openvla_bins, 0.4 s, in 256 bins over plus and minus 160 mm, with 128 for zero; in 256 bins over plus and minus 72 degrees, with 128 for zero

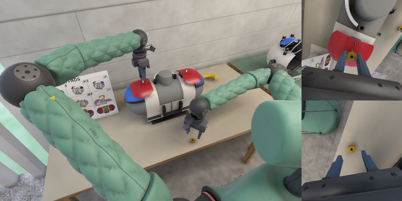R 235 183 895, 6 74 67, -82 -35 45, 52. L -46 -135 911, 6 74 67, 47 58 -67, 28. Base. Camera 827, -6 -74 -67

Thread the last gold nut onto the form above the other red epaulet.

131 154 153 128 127 127 122 128 137 136 127 128 128 43 128 128 128
